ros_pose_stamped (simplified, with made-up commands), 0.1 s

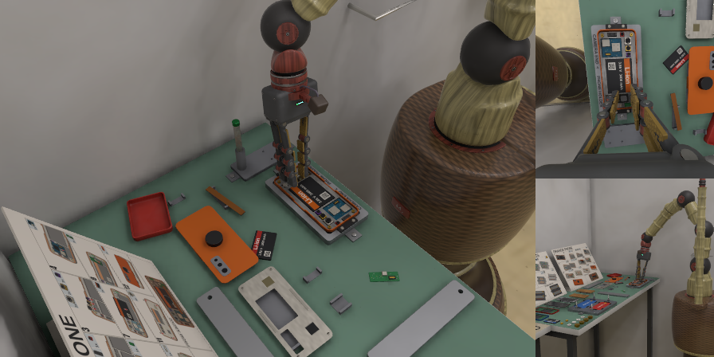R 482 -41 901, 7 22 -97, 99 10 10, 24. Base. Camera 843 512 1567, -33 -61 -72, -86 51 -4
pose: {position: {x: 0.4820, y: -0.0411, z: 0.9009}, orientation: {x: -0.663, y: -0.739, z: -0.108, w: 0.048}}
gripper: {position: 0.0242}
base: {forward: 0.0000, left: 0.0000, turn_left: 0.000}

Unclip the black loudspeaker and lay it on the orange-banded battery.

pose: {position: {x: 0.4813, y: -0.0418, z: 0.8975}, orientation: {x: -0.663, y: -0.739, z: -0.111, w: 0.047}}
base: {forward: 0.0001, left: -0.0002, turn_left: 0.000}
